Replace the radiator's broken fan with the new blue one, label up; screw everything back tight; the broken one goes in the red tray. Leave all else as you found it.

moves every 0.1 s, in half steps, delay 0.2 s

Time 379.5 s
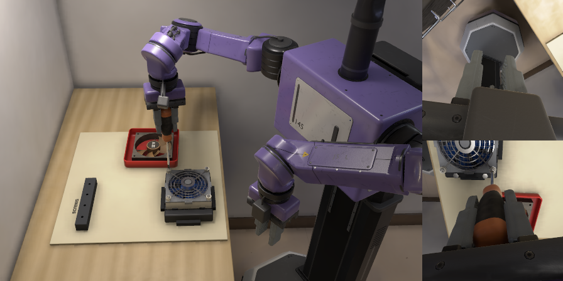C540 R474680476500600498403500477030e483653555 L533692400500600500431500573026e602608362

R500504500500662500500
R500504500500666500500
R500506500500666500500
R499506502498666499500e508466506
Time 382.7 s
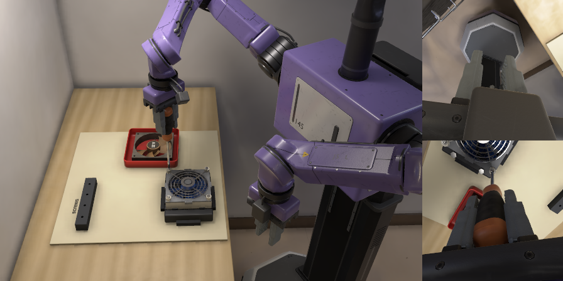C540 R474679476501600498437500423030e495618558 L533692400500600500431500573026e602608362

R500500500500336500500
R500500500500336500500e481536497
R502498501500336500500
R500500500500334500500
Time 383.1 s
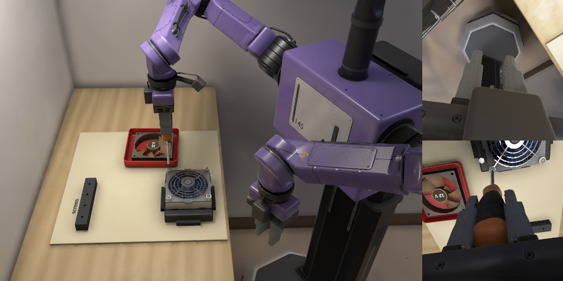C540 R474679476502600500517500401030e491624558 L533692400500600500431500573026e602608362

R499500502500334500500e484536500
R499500502500334500500
R499500502500336500500
R500500500500336500500e487534500
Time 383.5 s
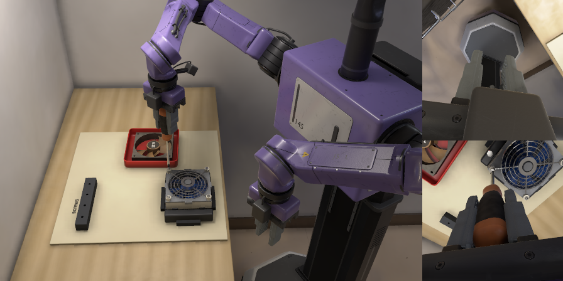C540 R474679476501600502586500449030e489629557 L533692400500600500431500573026e602608362

R500500500500336500500
R500500500500334500500
R500500500500334500500e490536499
R500500500500334500500
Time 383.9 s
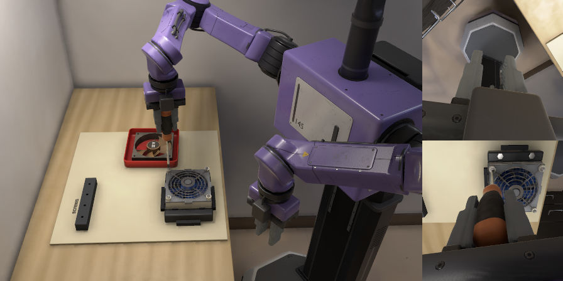C540 R474679476500600502594499533030e487634557 L533692400500600500431500573026e602607362

R500498500500334500500
R500498500500336500500e493536502
R498498499499336502500
R501500498498344499500
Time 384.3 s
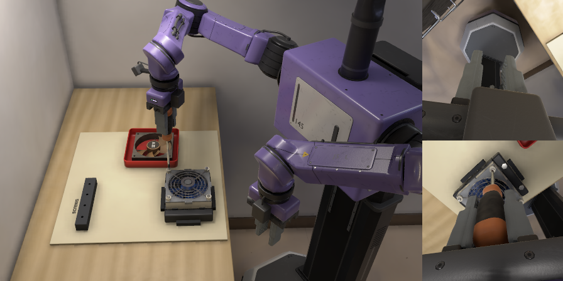C540 R474680476498600501535499594030e485640557 L533692400500600500431500573026e602607362

R500508500498382499500
R500514500500438500500
R500514500500518500500
R500508500500586500500e502492501
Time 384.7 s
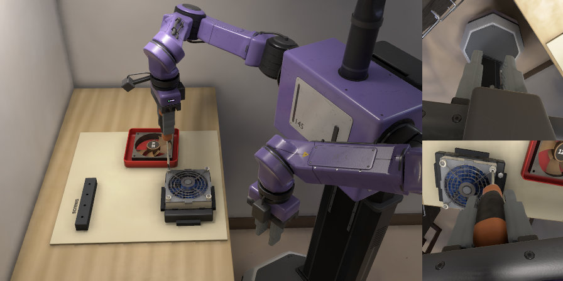C540 R474679476498600500455500589030e485644557 L533692400500600500431500573026e602608362

R500504500500634500500e503482500
R500504500500656500500
R500506500500664500500
R500506500500668500500
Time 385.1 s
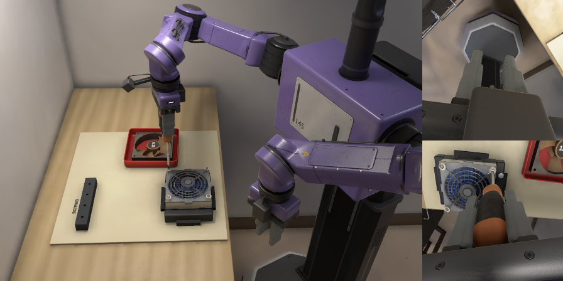C540 R474681476498600500476500597030e485644557 L533692400500600500431500573026e602607362

R500506500500668500500e507470501
R500504500498668499500
R500506500498668499500
R500506500498668499500e509472502
